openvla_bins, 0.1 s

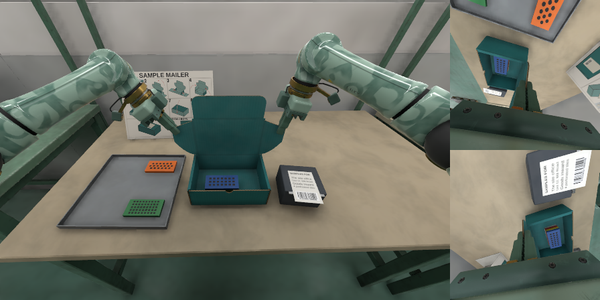R 175 -64 516, -18 72 67, -10 67 -74, 2. L -155 -63 515, 54 59 60, -8 -67 74, 2. Base. Head 0 41. Camera 1282, 0 -76 -66

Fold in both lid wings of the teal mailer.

126 132 124 129 150 148 0 130 132 124 128 106 109 0 128 128 128 128 128
